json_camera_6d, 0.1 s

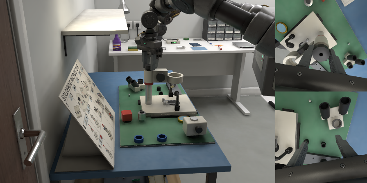R 68 -122 1489, -15 94 30, -43 -34 84, 71. L 51 -113 1266, 0 93 37, -67 -27 69, 38. Camera 1360, -1 -93 -37
{"right": {"position": [0.068, -0.122, 1.489], "rotation": [-0.890, -0.002, -0.455, -0.428, -0.335, 0.839], "gripper": 0.071}, "left": {"position": [0.051, -0.113, 1.266], "rotation": [-0.738, 0.252, -0.626, -0.675, -0.272, 0.686], "gripper": 0.038}}

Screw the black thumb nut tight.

{"right": {"position": [0.068, -0.122, 1.489], "rotation": [-0.890, -0.002, -0.455, -0.428, -0.335, 0.839], "gripper": 0.071}, "left": {"position": [0.051, -0.113, 1.266], "rotation": [-0.980, 0.077, -0.183, -0.198, -0.364, 0.910], "gripper": 0.032}}
